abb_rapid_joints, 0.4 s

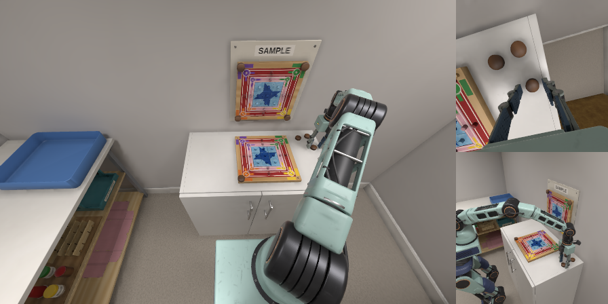R joints 34 70 4 48 -4 62 -31, 598 -359 829, -1 0 -100, 0 -100 0, 52. Torso joints 378. Base. Camera -4 133 1509, 63 -1 -77, -2 -100 0
MoveAbsJ [33.7,69.9,3.5,48.4,-3.9,62.2,-30.8], vmax, fine, tool0;
g_MoveTo 52.3;
Set_torso [377.8];
Set_base [0.0,0.0,0.0];

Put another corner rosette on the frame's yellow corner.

MoveAbsJ [33.7,70.1,3.5,48.5,-3.9,61.8,-30.8], vmax, fine, tool0;
